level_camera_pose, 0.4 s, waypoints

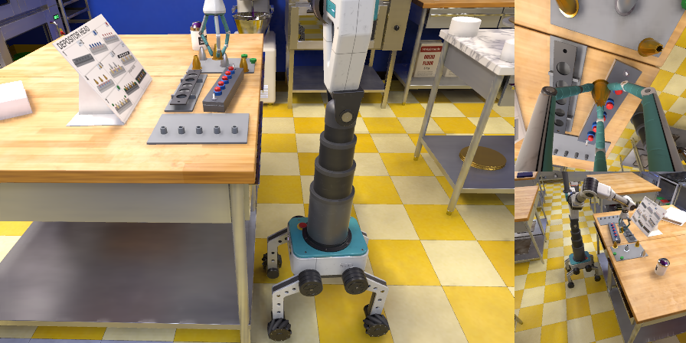R -167 424 1466, 0 99 -11, 96 -3 -28, 30, tips 0 -21 199, 19 11 199, -19 11 199. Base. Camera 1438, -1 56 83, 100 2 0
R458606616500599489596497472030t500500500i500500500m500500500 B500500500

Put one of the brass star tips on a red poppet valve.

R461604585500600495596498472016t500513496i484488494m517490494
